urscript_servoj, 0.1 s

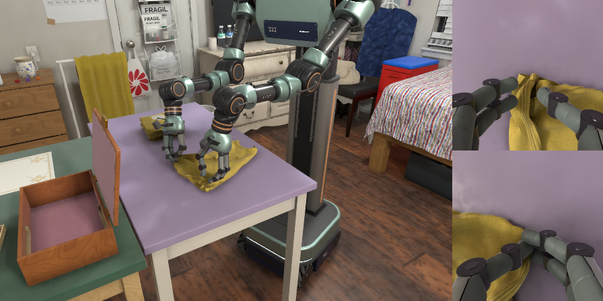R joints 27 -7 69 11 -77 88, 634 -113 33, 31 30 -90, 11 -95 -28, 0, tips 0 -2 141, 12 2 143, -12 6 145. L joints 38 -14 56 -4 -79 103, 659 75 55, 25 -16 -96, 8 -98 18, 21, tips 0 19 146, 12 -19 146, -12 -19 146. Torso joints 745. Base. Camera 1228 676 563, -65 -60 -46, -67 74 -3
servoj([0.4730, -0.1185, 1.1975, 0.1905, -1.3367, 1.5272]) # right
rq_move(255) # right
set_thumb([0.000, -0.002, 0.141]) # right
set_index([0.012, 0.002, 0.143]) # right
set_middle([-0.012, 0.006, 0.145]) # right
servoj([0.6606, -0.2411, 0.9722, -0.0630, -1.3703, 1.8029]) # left
rq_move(213) # left
set_thumb([0.000, 0.019, 0.146]) # left
set_index([0.012, -0.019, 0.146]) # left
set_middle([-0.012, -0.019, 0.146]) # left
set_torso([0.745])
set_base([0.000, 0.000, 0.0000])

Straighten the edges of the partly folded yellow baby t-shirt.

set_thumb([0.000, 0.015, 0.131]) # right
set_index([0.012, -0.010, 0.137]) # right
set_middle([-0.012, -0.012, 0.136]) # right
servoj([0.6744, -0.2425, 0.9330, -0.0782, -1.3658, 1.8100]) # left
set_index([0.012, -0.018, 0.147]) # left
set_middle([-0.012, -0.019, 0.147]) # left
set_base([0.000, 0.000, -0.0001])
